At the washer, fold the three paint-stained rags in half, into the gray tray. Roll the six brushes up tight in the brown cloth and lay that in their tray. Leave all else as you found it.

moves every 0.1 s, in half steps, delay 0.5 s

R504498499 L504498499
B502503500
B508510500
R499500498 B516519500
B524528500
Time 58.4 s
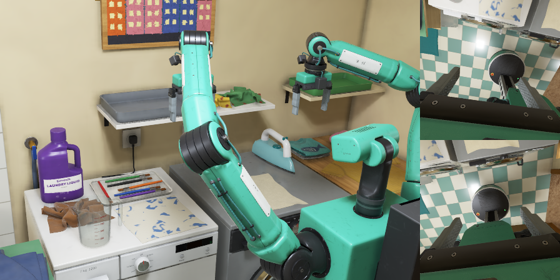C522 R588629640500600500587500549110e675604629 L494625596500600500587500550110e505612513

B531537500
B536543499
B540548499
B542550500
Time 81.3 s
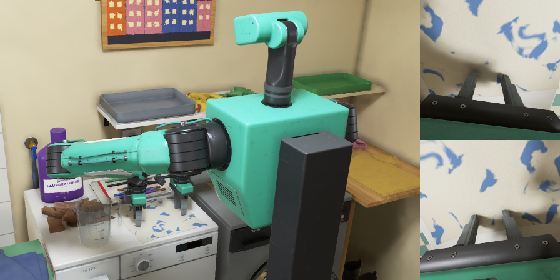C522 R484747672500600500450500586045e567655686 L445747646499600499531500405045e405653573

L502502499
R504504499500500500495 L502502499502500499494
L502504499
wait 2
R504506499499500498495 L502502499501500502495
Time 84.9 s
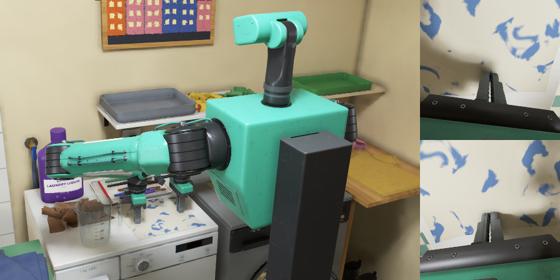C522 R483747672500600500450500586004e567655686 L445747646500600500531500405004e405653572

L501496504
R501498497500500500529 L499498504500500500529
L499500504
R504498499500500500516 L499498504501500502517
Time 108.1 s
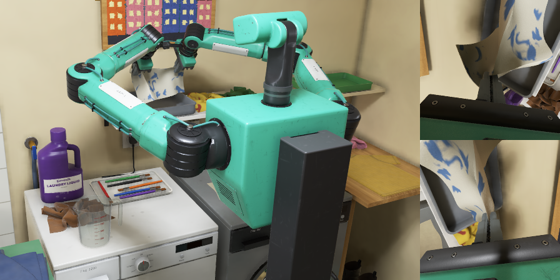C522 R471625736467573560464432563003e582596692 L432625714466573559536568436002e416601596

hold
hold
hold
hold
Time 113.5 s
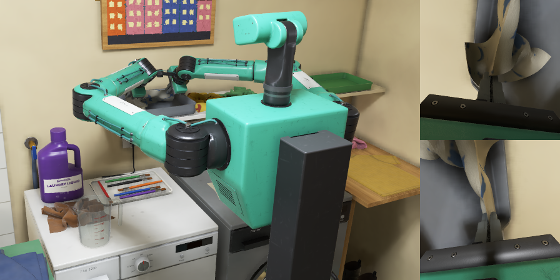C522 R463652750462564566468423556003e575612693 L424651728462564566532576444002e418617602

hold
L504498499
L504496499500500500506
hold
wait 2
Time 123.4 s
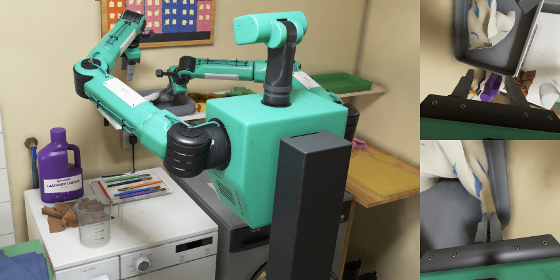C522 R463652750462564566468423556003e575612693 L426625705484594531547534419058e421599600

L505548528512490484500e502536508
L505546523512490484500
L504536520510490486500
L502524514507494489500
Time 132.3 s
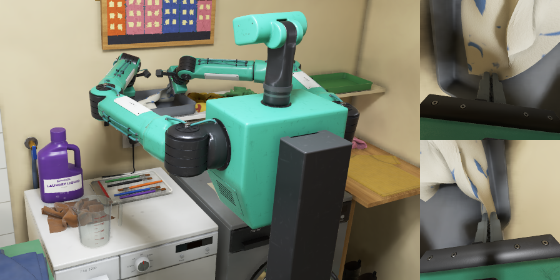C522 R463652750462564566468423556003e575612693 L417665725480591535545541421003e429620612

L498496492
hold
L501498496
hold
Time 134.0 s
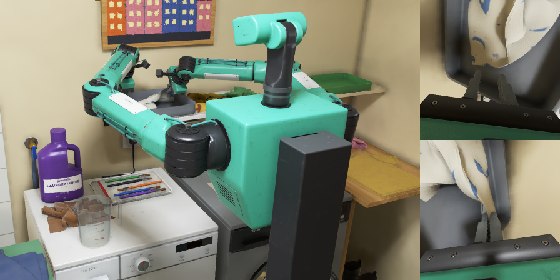C522 R463652750462564566468423556003e575613693 L418654720483592536548540422031e425616608

hold
hold
hold
hold
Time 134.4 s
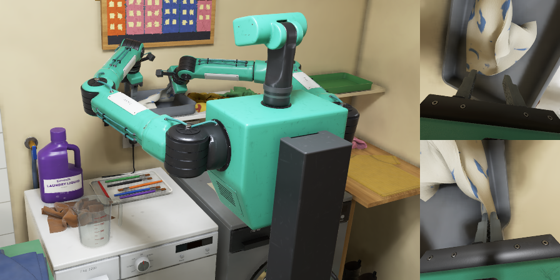C522 R463652750462564566468423556003e575613693 L428650720491592538557536426049e424615607

hold
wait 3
R503498495
R506498492 L506498492 B503500500
R508498487 L508498487 B506500500
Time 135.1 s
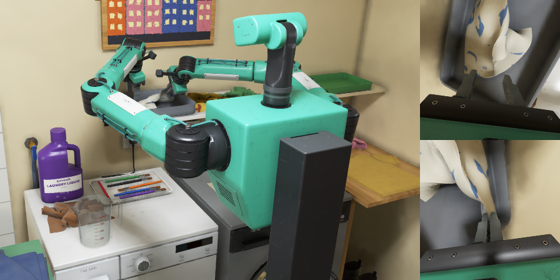C522 R463652750462564566468423556003e575613693 L429649720493592539558535427049e424615607

R512498484 L509498482 B509500500
R512500479 L512500479 B511500500
R514498477 L515498474 B513500500
R514498472 L516498472 B514500500
R518496471 L518498471 B515500500
R518496471 L516498472e489498487 B515500500
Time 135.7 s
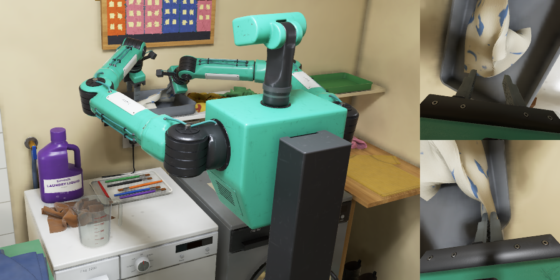C522 R463651750462564566468423556003e575613694 L430649720492592539558536427049e423615608

R515498474e509494501 L515498474e489498487 B514500500
R514498477 L514498477e493502492 B512500500
R512496479 L512498477e494504494 B510500500
R511500482 L511498482e497504497 B507500500
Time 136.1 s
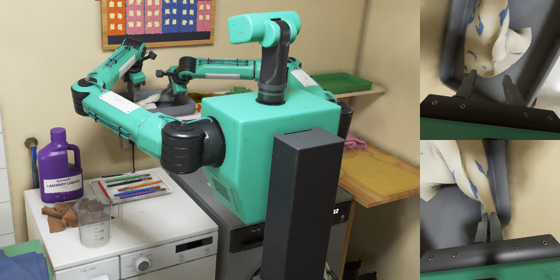C522 R463652750462564566468423556003e576612700 L430649720492592539558536427049e416616608

R507496489 L507496489 B505500500
hold
L503496497
R501498497
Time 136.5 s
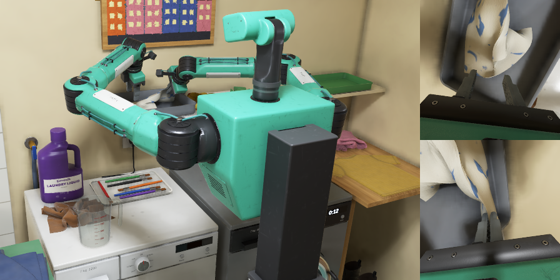C522 R463652750462564566468423556003e577611706 L429649720492592539558536427049e410615610

hold
hold
hold
L502500499497496499500
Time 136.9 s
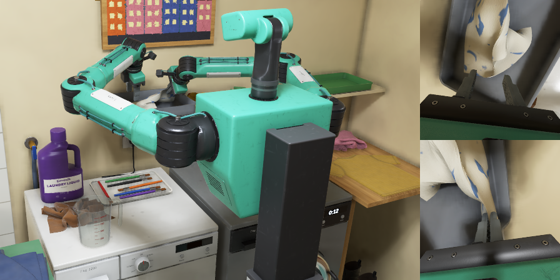C522 R463652750462564566468423556003e577610708 L429649720492592538558535427049e408615611

L502500499495492497504
L504500499492486496500
L504500501490478495508
L505502503487476494500
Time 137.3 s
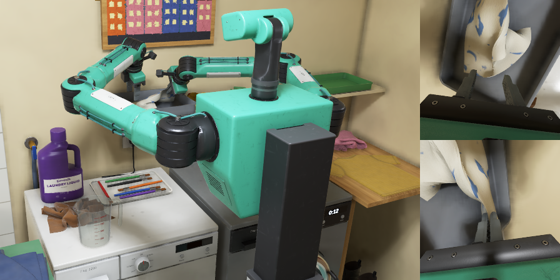C522 R463652750462564566468423556003e577610708 L430649720492592538558535427049e408615611

L505502503487474492503
L505502503487474492500
L505502503487474492503
L504502501487474492500
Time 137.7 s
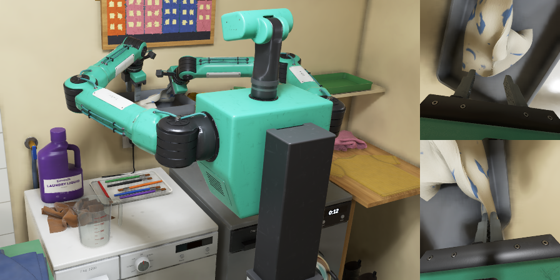C522 R463652750462564566468423556003e577610708 L430650720492594534565531430058e410615612

L504502501487474492503
L505502503487474492500
L505502503487474492503
L505502503487474494500
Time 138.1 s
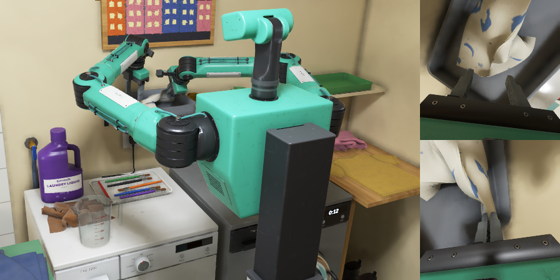C522 R463652750462564566468423556003e577610708 L430650721492597523579520441064e415614618

L504502501487474494500
L506506500487478494500
L506510498490482495500
L504520499495490497500
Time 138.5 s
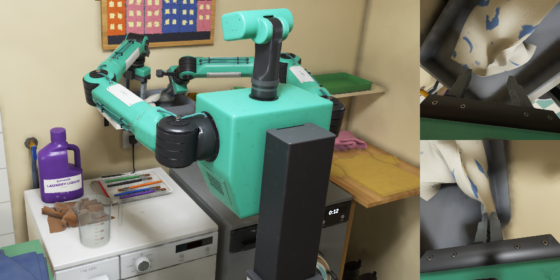C522 R463652750462564566468423556003e577610708 L431651722495599511589509456070e421613624

L501526497500496500503
L499530496e504512505
L499530496500500500500
L501528496
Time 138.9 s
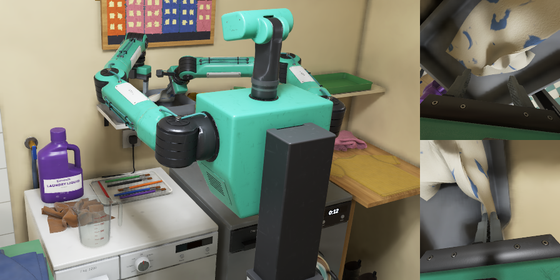C522 R463652750462564566468423556003e577610708 L432653723499600501596501472069e429613630

L503526497
L501520497
L501512496
L501504496
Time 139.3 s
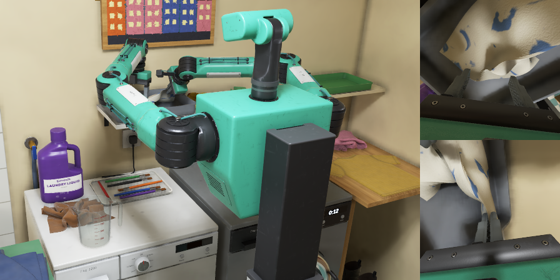C522 R463652750462564566468423556003e577610708 L432659723500600500597500475072e430615631

hold
hold
L503498495
L501502491
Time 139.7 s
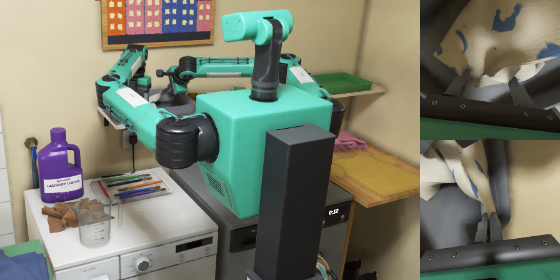C522 R463652750462564566468423556003e577611708 L432664724500600500597500475072e429618630

L500506485
L499508484
L501508483
L501508489
L500506494
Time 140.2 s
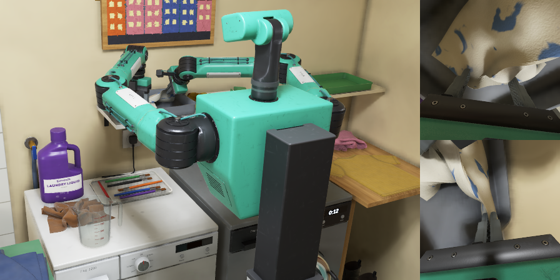C522 R463652750462564566468423556003e577611708 L432664723500600500597500475072e429619630

L503504497500500500497
L503506497
hold
L501506497
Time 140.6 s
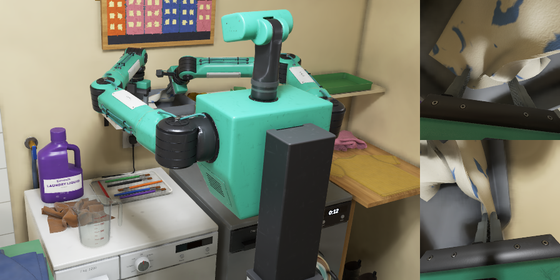C522 R463652750462564566468423556003e577611708 L432667721500600500597500475072e426620628

hold
hold
L501506497501500502503
hold
hold
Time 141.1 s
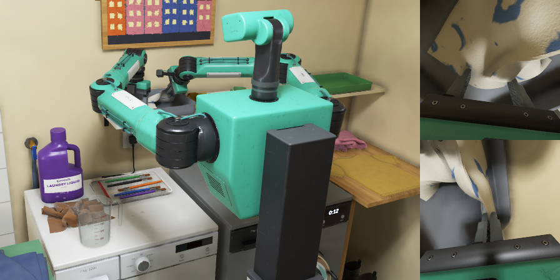C522 R463652750462564566468423556003e577611708 L432667720500600500597500475069e425620628

L501506497500500500497
hold
hold
hold
hold
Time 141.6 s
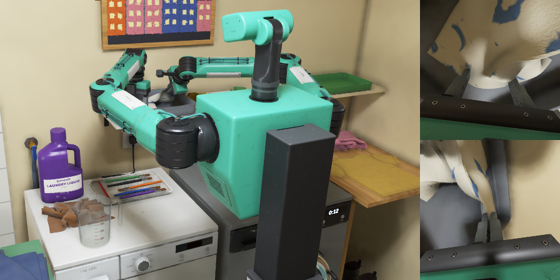C522 R463652750462564566468423556003e577611708 L432667720500600500597500476072e425621628

hold
L501500497501500502503
L503496497
L510496497
L516496497500500500500
L513498496
L507498496
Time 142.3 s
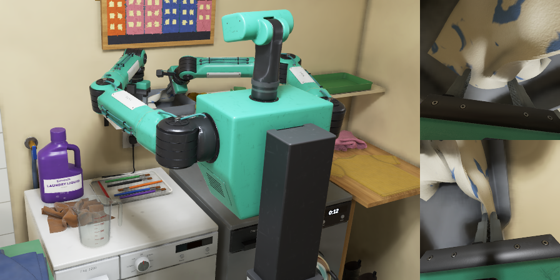C522 R463652750462564566468423556003e577611708 L432667720501600500597499476069e425621628

hold
hold
L501500497
L501502497
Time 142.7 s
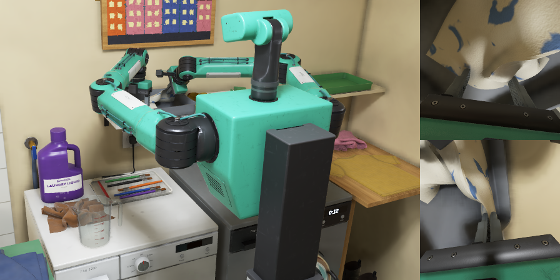C522 R463652750462564566468423556003e577611708 L434666721500600500597500476072e425620628

L501504496
L501508496500500500497
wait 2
L499506498
hold
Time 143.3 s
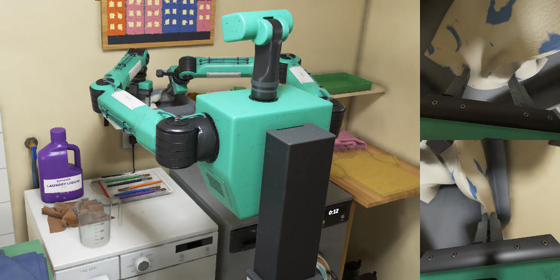C522 R463652750462564566468423556003e577611708 L434667721500600500597500476072e425621628

hold
L499506498500500500503
hold
L501506497500500500497
hold
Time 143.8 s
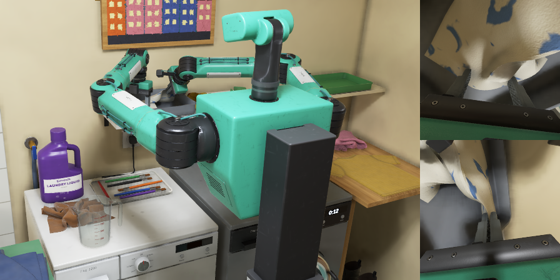C522 R463652750462564566468423556003e577611708 L434667720501600500597499476070e425621628

hold
hold
hold
L501506496500500500497
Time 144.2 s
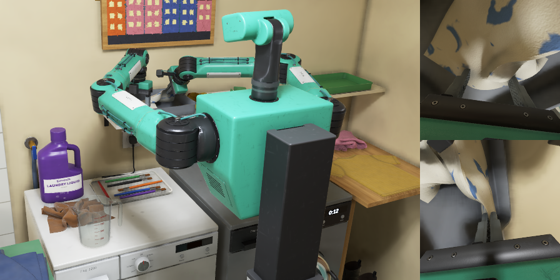C522 R463652750462564566468423556003e577611708 L434667720501600500597499476072e426621628

hold
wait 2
L501506497500500500495
hold
hold
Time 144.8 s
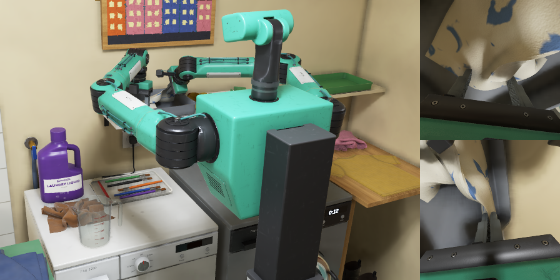C522 R463652750462564566468423556003e577611708 L434667720501600500597499475067e425621628

hold
L499506496500500500495
hold
hold
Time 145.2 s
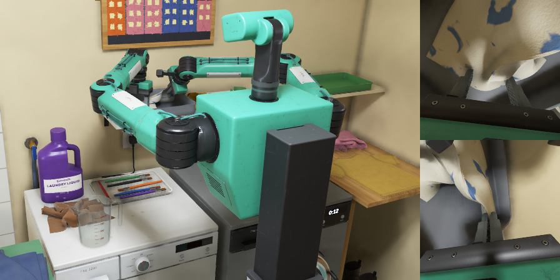C522 R463651750462564566468423556003e577611708 L434667720501600500597499475062e425621628

hold
L501506497498500501495
hold
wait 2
L499506496500500500496
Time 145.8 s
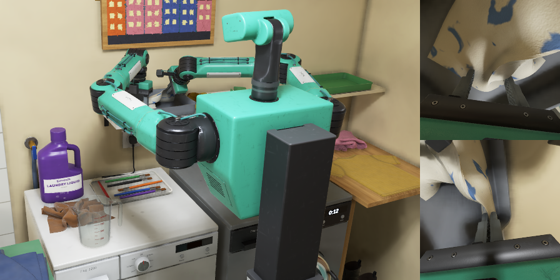C522 R463651750462564566468423556003e577611708 L434667720501600500597499475057e425621628

hold
hold
hold
L501506497500500500495
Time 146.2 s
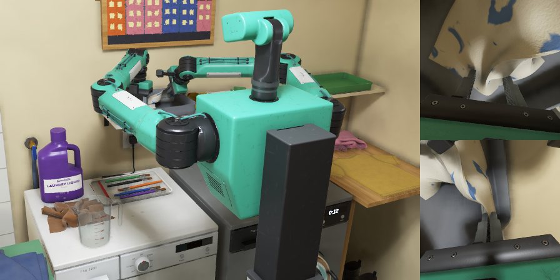C522 R463651750462564566468423556003e577611708 L434667720501600499597499475052e426621628

hold
hold
hold
L501506496500500500495
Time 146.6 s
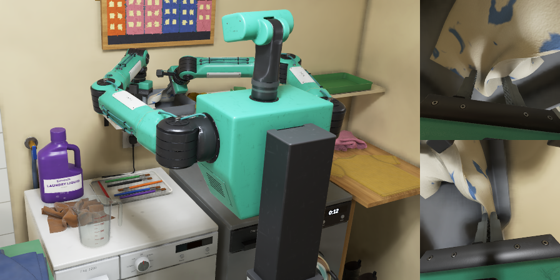C522 R463651750462564566468423556003e577611708 L434667720501600499597499475048e426621628

hold
hold
hold
L499506498500498500495
hold
